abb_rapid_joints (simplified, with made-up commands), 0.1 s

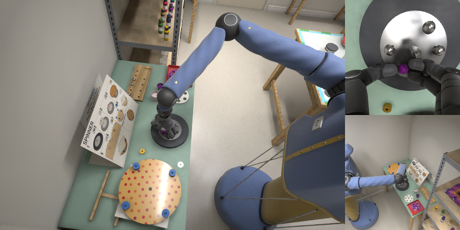R joints 96 12 -114 89 -67 6 -3, 785 47 31, 0 0 -100, -99 17 0, 22, tips 0 -23 158, 15 21 160, -15 22 160. Torso joints 704. Base. Camera 599 550 1114, 14 -50 -85, -93 -37 6
MoveAbsJ [96.1,11.8,-114.3,88.7,-67.3,6.2,-3.4], v10, fine, tool0;
g_MoveTo 21.8;
Set_thumb [0.0,-22.7,158.4];
Set_index [15.2,21.5,159.7];
Set_middle [-15.2,21.7,160.4];
Set_torso [703.8];
Set_base [0.0,0.0,0.0];

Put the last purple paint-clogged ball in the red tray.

g_MoveTo 13.0;
Set_thumb [0.0,-17.8,158.4];
Set_index [15.2,17.4,159.7];
Set_middle [-15.2,16.7,159.4];
